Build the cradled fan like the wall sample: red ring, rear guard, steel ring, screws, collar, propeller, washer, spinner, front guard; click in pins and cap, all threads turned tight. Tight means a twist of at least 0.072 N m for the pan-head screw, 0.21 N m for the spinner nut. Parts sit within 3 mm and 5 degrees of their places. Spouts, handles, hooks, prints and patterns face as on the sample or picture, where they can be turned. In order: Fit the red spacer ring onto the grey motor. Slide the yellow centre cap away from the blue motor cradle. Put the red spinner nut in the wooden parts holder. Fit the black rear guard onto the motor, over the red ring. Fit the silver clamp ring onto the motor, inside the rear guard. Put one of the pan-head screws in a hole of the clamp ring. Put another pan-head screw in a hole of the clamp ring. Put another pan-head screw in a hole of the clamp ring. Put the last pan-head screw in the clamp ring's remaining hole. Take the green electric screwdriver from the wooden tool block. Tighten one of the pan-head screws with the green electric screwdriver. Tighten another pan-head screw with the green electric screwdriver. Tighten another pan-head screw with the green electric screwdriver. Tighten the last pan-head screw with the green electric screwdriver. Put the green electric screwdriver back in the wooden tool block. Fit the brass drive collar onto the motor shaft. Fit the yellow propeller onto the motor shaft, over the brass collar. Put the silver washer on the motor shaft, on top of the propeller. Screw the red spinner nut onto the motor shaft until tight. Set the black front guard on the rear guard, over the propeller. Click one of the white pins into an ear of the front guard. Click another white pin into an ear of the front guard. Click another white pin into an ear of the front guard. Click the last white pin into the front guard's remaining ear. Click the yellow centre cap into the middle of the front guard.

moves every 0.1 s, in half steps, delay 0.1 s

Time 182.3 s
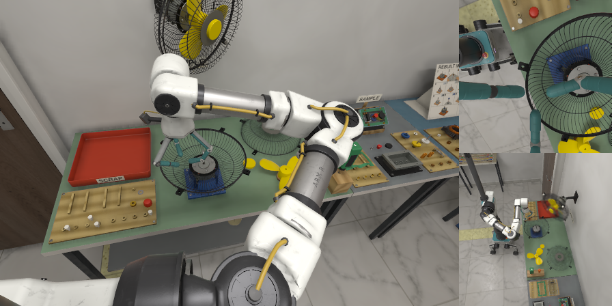C546 R471643366501600501559499581032t500478667i520511667m480511668e558588349

R369564482499458502500
R382584491499458502500
R397602499500460502500
R408614505500460502500e425564521
R416620509500462502500
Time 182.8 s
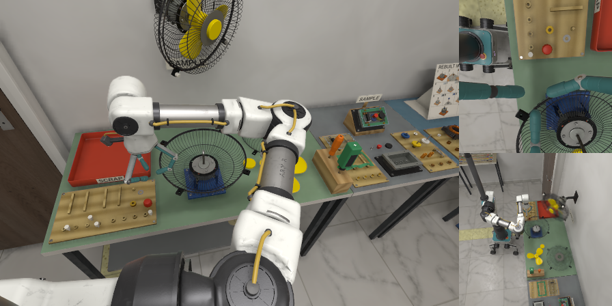C546 R444658363501600500531500595032t500478667i520511667m480511668e536595359

R420624512500462502500
R425626513500464502500
R427626512500464502500
R431618513502466501500
R437606512502470501500e443570494
